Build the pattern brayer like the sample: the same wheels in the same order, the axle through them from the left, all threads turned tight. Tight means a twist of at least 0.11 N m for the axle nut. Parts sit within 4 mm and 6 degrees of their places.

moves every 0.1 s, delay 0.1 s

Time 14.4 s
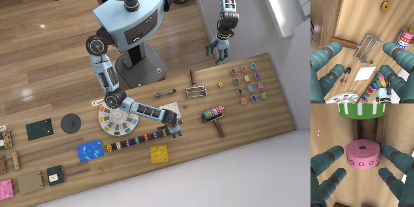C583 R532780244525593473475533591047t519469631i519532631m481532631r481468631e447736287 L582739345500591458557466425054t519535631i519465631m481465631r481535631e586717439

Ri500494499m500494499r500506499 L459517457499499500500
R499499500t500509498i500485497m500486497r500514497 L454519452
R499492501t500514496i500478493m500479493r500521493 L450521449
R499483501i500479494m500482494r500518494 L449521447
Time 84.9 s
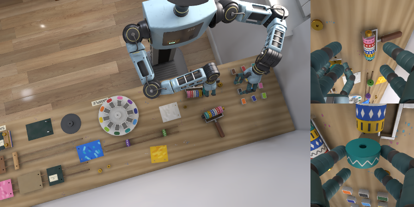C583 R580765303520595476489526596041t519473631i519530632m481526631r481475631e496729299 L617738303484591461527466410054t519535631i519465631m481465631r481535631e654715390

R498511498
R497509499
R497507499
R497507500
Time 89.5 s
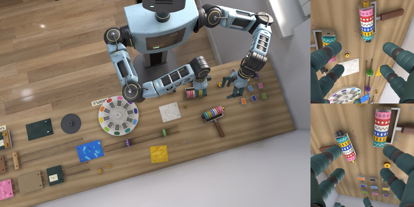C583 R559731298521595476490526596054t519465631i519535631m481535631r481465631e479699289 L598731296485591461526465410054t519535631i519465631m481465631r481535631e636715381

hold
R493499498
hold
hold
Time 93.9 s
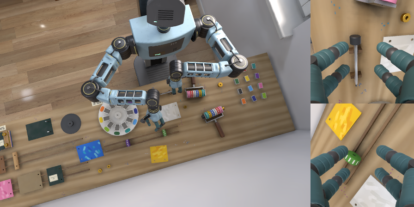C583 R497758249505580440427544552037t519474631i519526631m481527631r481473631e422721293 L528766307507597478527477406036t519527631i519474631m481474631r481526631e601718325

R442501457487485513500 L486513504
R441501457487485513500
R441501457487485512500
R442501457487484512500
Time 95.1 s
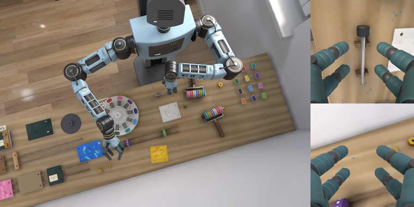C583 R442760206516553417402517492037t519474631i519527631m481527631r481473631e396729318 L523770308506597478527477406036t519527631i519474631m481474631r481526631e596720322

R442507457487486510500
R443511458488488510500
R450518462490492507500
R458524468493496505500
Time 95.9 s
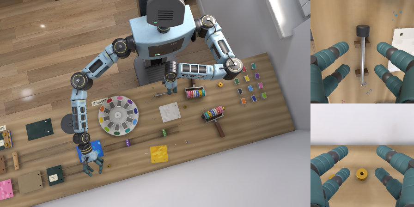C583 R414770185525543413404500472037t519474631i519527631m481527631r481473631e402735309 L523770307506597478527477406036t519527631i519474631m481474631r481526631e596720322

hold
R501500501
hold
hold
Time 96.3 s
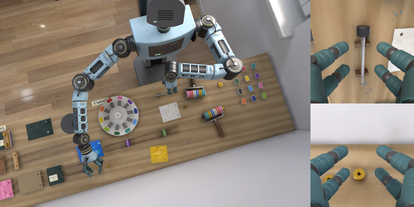C583 R413772184525542413404500472037t519474631i519527631m481527631r481473631e404737308 L523770308506597478527477406036t519527631i519474631m481474631r481526631e596720322

hold
hold
R502498502 L501500501
R504497502 L502500501
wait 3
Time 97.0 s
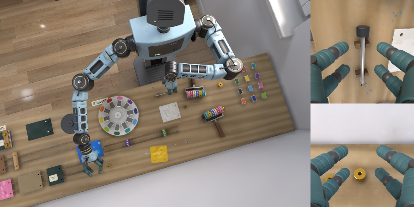C583 R414772184525542413404500472037t519474631i519527631m481527631r481473631e404736308 L523770307506597478527477406036t519527631i519474631m481474631r481526631e596720323

hold
R502505499 L502499500503500500500
R504511497 L503499498505500501500
R505517494 L504498496509500502500
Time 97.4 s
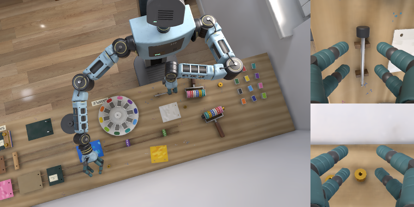C583 R414772184525542413404500472037t519474631i519527631m481527631r481473631e404737308 L524770307506598480527479406036t519527631i519474631m481474631r481526631e596720323

R506520493 L504499494511500503500
R506519493 L505502493513500504500
R506517494 L505506493514500504500
R504512497500501501500 L504512495511500503500
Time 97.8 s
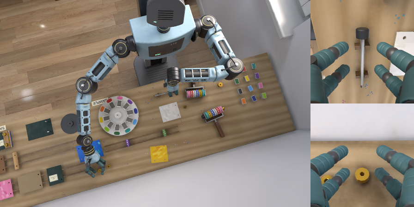C583 R416778181525542413404500472037t519474631i519527631m481527631r481473631e407740305 L525771305503600492527491404036t519527631i519474631m481473631r481526631e598722323

R503506499 L503519497507500502500
L502522500
L502523501
L501521501
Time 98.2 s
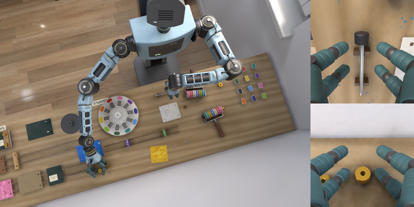C583 R416781180524542413404500473037t519474631i519527631m481527631r481473631e409742303 L525776304501600500527500404036t519527631i519474631m481473631r481526631e599726323

L501518501500501501500
L501513501
hold
L500502501500500500500
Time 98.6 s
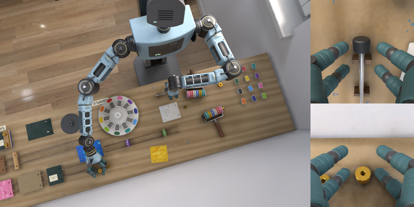C583 R416781180524542413404500473037t519474631i519527631m481527631r481473631e409742303 L526782304500600500526500404036t519527631i519474631m481473631r481526631e600729323

hold
hold
hold
Rt500505500i500495500m500494500r500506500 Lt500495500i500506500m500504500r500495500
hold
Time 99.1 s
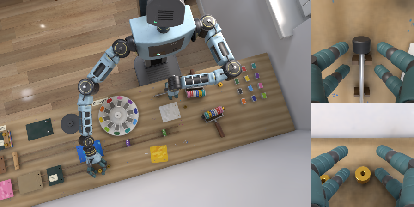C583 R416781180524542413404500473037t519474631i519527631m481527631r481473631e409742303 L525782304500600500527500404036t519527631i519474631m481473631r481526631e599729323

Rt500505500 Lt500495500m500504500r500495500
Rt500505500i500495500m500494500r500506500 Lt500495500i500506500m500504500r500495500
Rt500505500i500496500m500494500r500506500 Lt500495500i500506500m500504500r500495500
Rt500505500i500496500m500494500r500506500 Lt500495500i500506500m500504500r500495500
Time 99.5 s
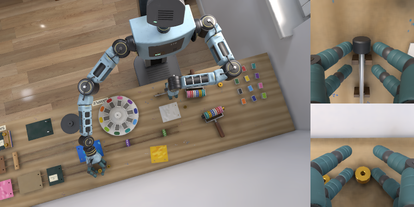C583 R416781180524542413404500473026t519480631i519522631m481521631r481479631e409742303 L525782304500600500527500404024t519521631i519480631m481478631r481521631e599729323

Rt500505500i500496500m500499500r500501500 Lt500501500i500501499m500504500r500495500
Rt500505500i500496500 Lt500501500m500504500r500495500
Rt500505500i500496500 Lm500504500r500495500
Rt500505500i500496500r500501499 Li500501500m500504501r500495500
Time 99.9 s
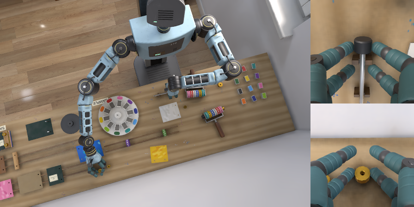C583 R416781180524542413404500473015t519486631i519517631m481519632r481481632e409742303 L525782304500600500527500404022t519520631i519482631m481482631r481515631e599729323

Rt500505500i500496500 L501500502i500500501m500504500r500495500
Rt500505500i500496500 Lm500504500r500495500
Rt500505500i500496500 Lm500505500r500498500
Rt500504500i500496500 Li500501499m500505500r500501500
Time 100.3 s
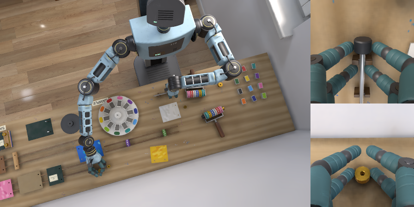C583 R416781180524542413404500473004t519492631i519512631m481519632r481481631e409742303 L525782304500600500527500404023t519520631i519481632m481487631r481511631e599729323

Ri500496500 Li500501499m500505500
Rt500501499i500498499m500495498r500504499 Lt500497499i500505498m500502499r500496498
Rt500504497i500494497m500490496r500509497 Lt500494498i500510497m500506497r500490496
Rt500507496i500489495m500485495r500514495 Lt500491497i500514495m500510494r500485494
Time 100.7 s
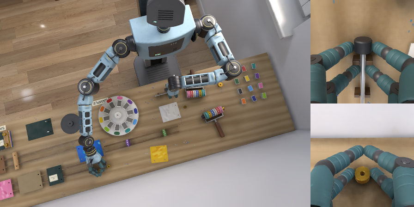C583 R416781180524542413404500473000t519495631i519509631m481518631r481481631e409742303 L525782305500600500527500404021t519519631i519482631m481490631r481511631e599729323

Rt500505498i500493497m500490497r500510497 Lt500491497i500515495m500513494
Rt500501500i500498499m500495499r500505499
Lm500512495
hold
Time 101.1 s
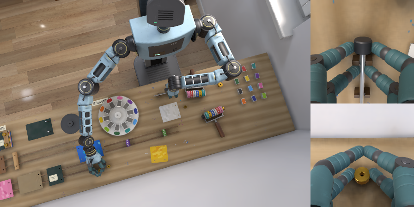C583 R416781180524542413404500473000t519496630i519509630m481517631r481482631e409742303 L525782305500600500527500404018t519518631i519483631m481491630r481510631e599729323

Ri500498499
Rt500502499i500497499
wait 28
R501490501 L501491501
R501481501e498488499 L501481501
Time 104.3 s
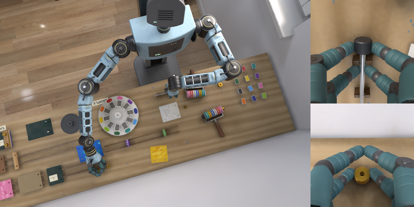C583 R416781180524542413404500473000t519496630i519509630m481517631r481482631e409742303 L525782305500600500527500404018t519518631i519483631m481491630r481510631e599729323

R501468502 L500468501
R500458502 L500457501
R500451502 L500449501
R500449502 L500446501
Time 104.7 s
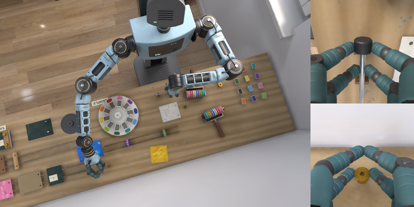C583 R416772180524542413404500473000t519496630i519509630m481517631r481482631e407737304 L525772304500600500527500404018t519518631i519483631m481491630r481510631e599726323

R500455502 L501453501
R501465502 L501464501e497478502
R501478502 L501478501e498483502
hold
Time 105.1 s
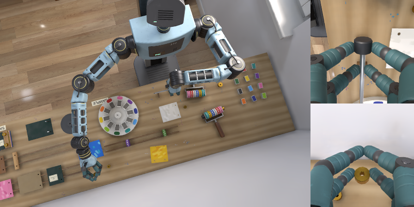C583 R416759180524542413404500473000t519496630i519509630m481517631r481482631e406731305 L526758304500600500527500404018t519518631i519483631m481491630r481510631e598718324

hold
R501497501
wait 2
R501498502
B499501499
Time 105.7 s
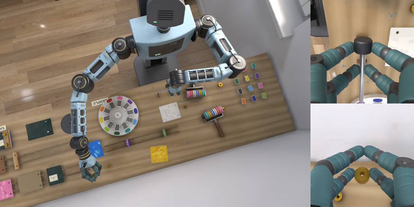C583 R416757180524542413404500473000t519496630i519509630m481517631r481482631e406730305 L525757304500600500527500404018t519518631i519483631m481491630r481510631e598716324

B492505490
B479513474
B468521460
B464523456
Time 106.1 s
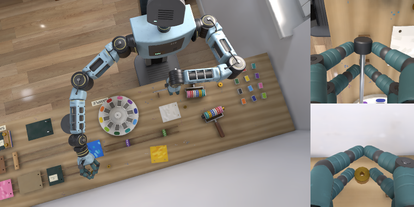C583 R411758186521543412403500476000t519496630i519509630m481517631r481482631e404730313 L524757306500600501523501403018t519518631i519483631m481491630r481510631e597716325

B469519463
Li500515494m500511495 B482511478
hold
hold
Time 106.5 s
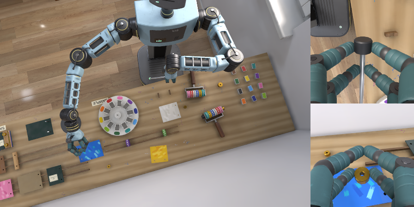C583 R395755215512541410401500487000t519496630i519509630m481517631r481482631e402730338 L520756323500600500513499401018t519518631i519483631m481491630r481510631e595716330

hold
hold
hold
hold
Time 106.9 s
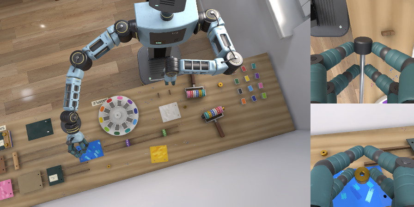C583 R395757212512542410401500487000t519496630i519509630m481517631r481482631e402730338 L520757320501600501513501401018t519518631i519483631m481491630r481510631e595716330

hold
hold
hold
hold
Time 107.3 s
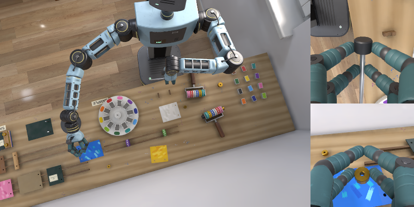C583 R395757212512542410401500487000t519496630i519509630m481517631r481482631e402730338 L520757320500600500513500401018t519518631i519483631m481491630r481510631e595716330

hold
hold
R502499502 L502500501
R509499506502502498500 L509500500499500500500
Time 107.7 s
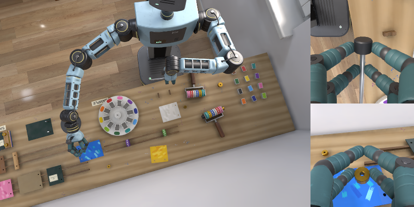C583 R395757213512542410401500487000t519496630i519509630m481517631r481482631e402730338 L520757320500600500513500401018t519518631i519483631m481491630r481510631e595716330

R517498511504503496500 L518500499
R530498518506506493500 L532500497498500500500
R542498525509508490500 L545500495497500500500
R553499531512510488500 L557501493496500500500
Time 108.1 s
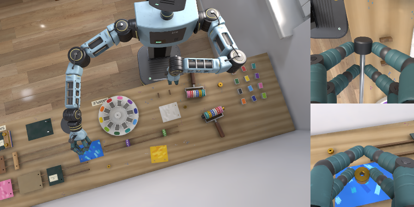C583 R402757217510547412401506492000t519496630i519509630m481517631r481482631e399727342 L528757319500600498513498401018t519518631i519483631m481491630r481510631e602717333

R560499535513512485500 L565501491495501499500
R563499538514513484500 L569502491495501499500
R564498538514513484500 L572502490495500499500
R565498538515513484500 L572502491495500499500
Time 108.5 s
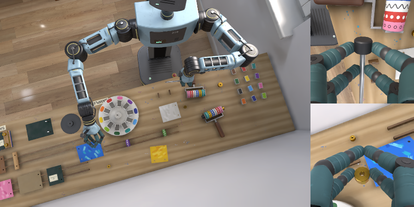C583 R419757226508556418402521505000t519496630i519509630m481517631r481482631e397726346 L546757316500600494512494401018t519518631i519483631m481491630r481510631e615719340

R565498538515513484500 L573502491494500498500
R565499539516513484500 L573501490494500498500
R565500539516513484500e508491487 L573502490494500498500
R566500539516513483500e511489483 L573502490495500498500
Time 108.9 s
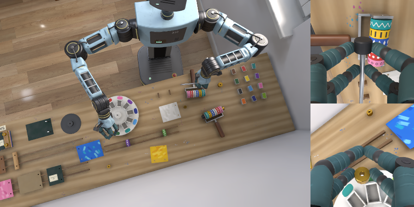C583 R439757238507567426409535523000t519496630i519509630m481517631r481482631e397725346 L569758313501599488512488401018t519518631i519484631m481491630r481510631e630722355

R566500539516513483500 L573502491495500498500
R566500539516513483500 L573504491495500499500
R565500539516513484500 L572508490494500499500
R565500539516513484500 L568517491495500499500
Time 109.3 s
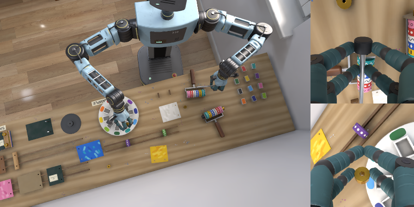C583 R459758250511577437421545542000t519496630i519509630m481517631r481482631e400722341 L591759309501598483512483402018t519518631i519484631m481491630r481510631e639725372

R565500538516513484500 L561528492495500499500
R566501538516513483500e524489474 L546538494
R565501539516513483500 L530543497
R565501539516513483500 L517539498
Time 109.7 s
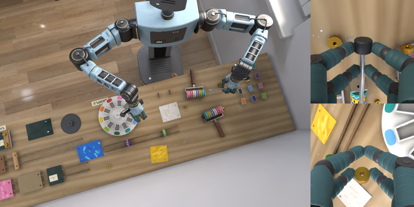C583 R480758262516584448437549560000t519496630i519509630m481517631r481482631e406719334 L609768306501598478512478403018t519518631i519484631m481491630r481510631e642728385

R564501539516512483500 L508531500
R564501539516512483500 L504519500
R564501539516512483500 L501510501
R564501539516513483500e532496478
